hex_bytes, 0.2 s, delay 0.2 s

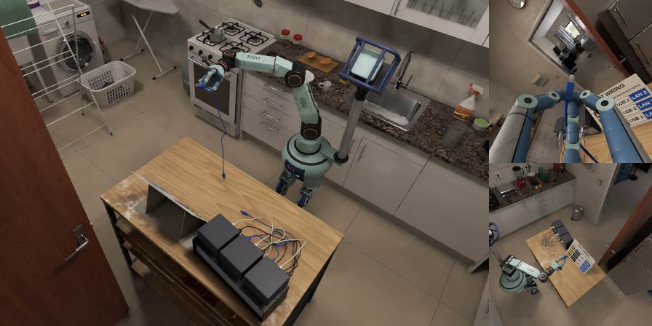R -131 938 1384, -44 9 -89, -18 97 18, 6, tips 0 -17 146, 7 5 145, -3 7 142. Base. Camera 1574, 4 72 69, 100 -6 0

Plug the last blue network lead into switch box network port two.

7AD7557B481A74891DFFF800800800800800800800800800800800800
